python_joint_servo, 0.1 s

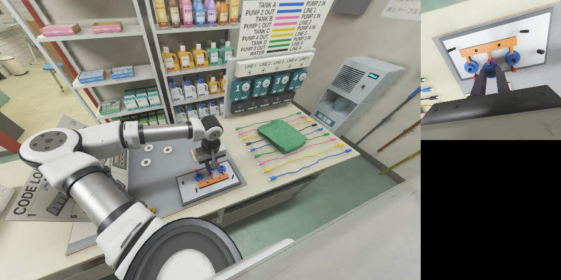R joints -41 101 94 133 84 79 89, 558 -151 100, 0 0 -100, -1 100 0, 21. Torso joints 639. Base. Camera 244 -28 630, 64 -24 -73, -36 -93 0
arm.servo_j([-0.711, 1.771, 1.644, 2.317, 1.467, 1.381, 1.546])
arm.gripper.move(0.021)
torso.move(0.639)
base.move(0.000, 0.000, 0.000)

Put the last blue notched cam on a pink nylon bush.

arm.servo_j([-0.709, 1.766, 1.658, 2.317, 1.480, 1.374, 1.526])
arm.gripper.move(0.011)
